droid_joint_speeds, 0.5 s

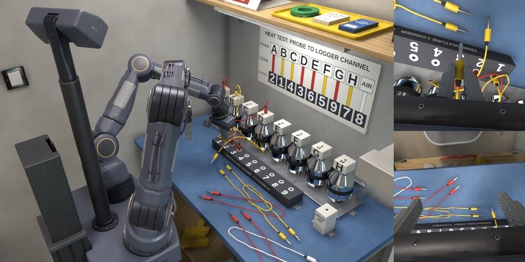R joints -49 20 5 94 -14 82 57, 307 32 346, 0 0 -100, 0 100 0, 110. L joints 6 47 34 85 -59 62 58, 574 115 165, 23 4 -97, -17 99 0, 12. Torso joints 513. Base. Camera -215 -931 1030, 44 72 -54, 83 -55 -5

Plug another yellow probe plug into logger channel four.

[0.00, 0.00, 0.00, -0.01, 0.00, 0.01, 0.00, 0.00, -0.26, 0.12, -0.37, 0.20, -1.21, -0.71, 0.88, 1.00, -0.003, 0.000, 0.000, 0.000]
